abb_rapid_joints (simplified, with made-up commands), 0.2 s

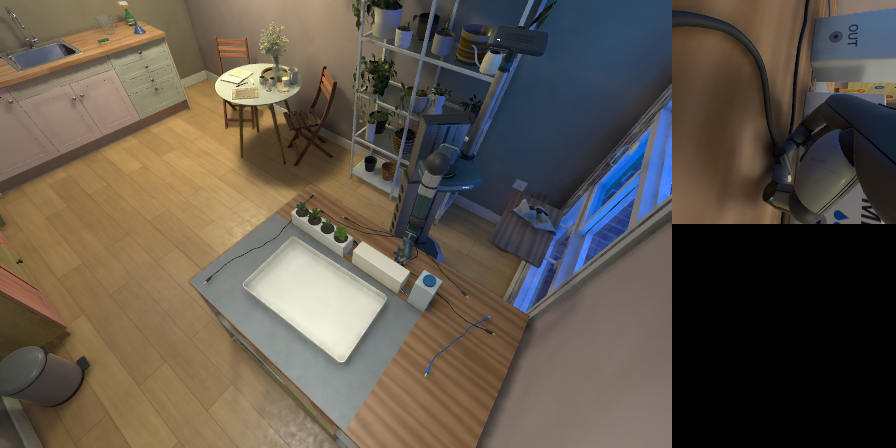R joints 35 57 127 -57 -55, 446 -295 822, 7 -65 -75, 99 10 0, 3, tips 17 32 107, 19 55 108, 7 45 63. Torso joints 707. Base. Camera 1271 -690 2159, -63 6 -77, 7 100 2
MoveAbsJ [35.2,56.8,127.0,-56.9,-55.2], v10, fine, tool0;
g_MoveTo 3.0;
Set_thumb [17.2,32.2,107.0];
Set_index [18.6,55.2,108.3];
Set_middle [6.6,45.2,63.4];
Set_torso [707.4];
Set_base [0.0,0.0,0.0];

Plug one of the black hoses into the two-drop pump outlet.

MoveAbsJ [35.2,54.9,127.9,-55.6,-56.0], v50, fine, tool0;
g_MoveTo 0.0;
Set_thumb [17.3,36.0,103.7];
Set_index [20.5,45.5,103.3];
Set_middle [6.6,45.1,63.8];
Set_base [-0.2,0.0,0.0];
